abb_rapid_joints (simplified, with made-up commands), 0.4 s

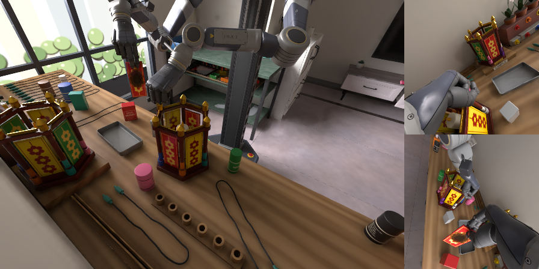R joints 42 46 -34 90 55 -97 -34, 528 -246 1053, 0 0 -100, 70 71 0, 0, tips 15 39 123, 24 50 125, 6 51 125, -10 43 56, -22 42 51. L joints 4 64 -75 65 31 -59 57, 615 -84 974, 7 -14 -99, -98 19 -10, 0, tips 35 -65 102, 19 -44 63, 5 -40 64, -10 -38 58, -22 -38 55. Torso joints 666. Base. Camera 1035 294 1307, -69 -34 -64, -47 88 4
T_ROB_R: MoveAbsJ [41.9,46.3,-33.9,89.9,54.6,-96.9,-33.6], v10, fine, tool0;
T_ROB_R: g_MoveTo 0.0;
T_ROB_R: Set_thumb [14.9,38.8,123.3];
T_ROB_R: Set_index [23.6,50.1,125.2];
T_ROB_R: Set_middle [6.1,50.7,124.9];
T_ROB_R: Set_ring [-9.9,42.9,55.6];
T_ROB_R: Set_little [-21.8,41.8,51.1];
T_ROB_L: MoveAbsJ [3.6,64.0,-75.4,65.3,30.5,-58.7,57.2], v10, fine, tool0;
T_ROB_L: g_MoveTo 0.0;
T_ROB_L: Set_thumb [34.7,-64.9,101.6];
T_ROB_L: Set_index [19.0,-43.8,63.0];
T_ROB_L: Set_middle [5.3,-40.2,63.6];
T_ROB_L: Set_ring [-10.2,-37.7,58.0];
T_ROB_L: Set_little [-22.3,-37.7,54.8];
Set_torso [666.3];
Set_base [0.0,0.0,0.0];

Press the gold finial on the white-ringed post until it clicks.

T_ROB_R: MoveAbsJ [41.5,46.8,-33.9,88.8,54.6,-96.5,-33.9], v20, fine, tool0;
T_ROB_R: Set_thumb [22.8,87.9,87.2];
T_ROB_R: Set_index [13.4,18.1,103.2];
T_ROB_R: Set_middle [3.1,21.8,101.9];
T_ROB_R: Set_ring [-10.0,43.1,55.2];
T_ROB_R: Set_little [-21.2,40.9,51.9];
T_ROB_L: MoveAbsJ [2.7,62.3,-76.6,61.9,30.1,-55.4,57.4], v50, fine, tool0;
T_ROB_L: Set_thumb [35.2,-64.6,101.5];
T_ROB_L: Set_middle [5.6,-40.4,64.5];
T_ROB_L: Set_ring [-10.4,-37.7,58.1];
T_ROB_L: Set_little [-22.1,-37.5,55.2];
Set_torso [665.3];
Set_base [0.1,0.1,0.0];
